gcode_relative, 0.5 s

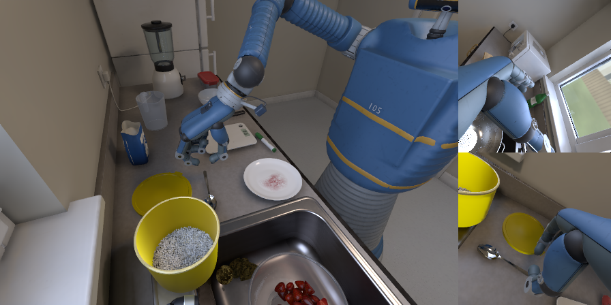R 827 0 83, 0 0 -100, 99 -15 0, 14, tips 30 47 176, 32 103 178, 11 70 119, -18 65 107. L 665 691 370, 98 10 -18, 13 -98 15, 154, tips 26 17 196, 37 -167 198, 7 -168 200, -22 -169 194. Camera 936 543 574, -26 -73 -63, -94 34 0

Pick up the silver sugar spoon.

T1 G91 G1 X-0.7 Y-0.7 Z-57.8 A0.0 B0.0 C0.0 S4.4
T1 M100 (thumb) 0.1 1.9 -0.9
T1 M100 (index) 0.1 -2.3 -0.5
T1 M100 (middle) 0.1 0.1 -2.4
T1 M100 (ring) 0.0 0.0 -2.9
T2 G91 G1 X0.4 Y-0.1 Z-0.1
